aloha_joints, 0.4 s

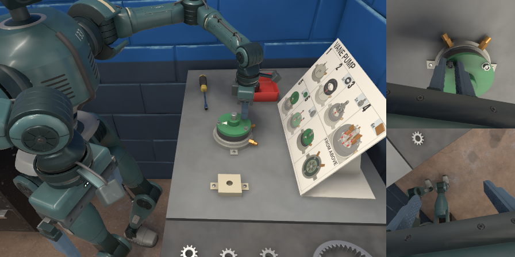R joints -25 128 31 116 -59 76 -139, 385 -287 244, 0 0 -100, 0 -100 0, 110. L joints 90 48 -100 89 91 -79 -131, 510 267 78, 0 -1 -100, 15 -99 1, 17. Torso joints 425. Base. Camera 639 -440 636, -31 69 -66, 93 37 -6
[1.579, 0.837, -1.754, 1.546, 1.585, -1.387, -2.285, 0.16, -0.441, 2.239, 0.548, 2.021, -1.021, 1.329, -2.432, 1.00, 0.425, 0.000, 0.000, 0.000]

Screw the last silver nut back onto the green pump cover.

[1.556, 0.833, -1.729, 1.536, 1.573, -1.396, -1.393, 0.16, -0.446, 2.240, 0.545, 2.024, -1.026, 1.322, -2.430, 1.00, 0.428, 0.000, 0.000, 0.000]
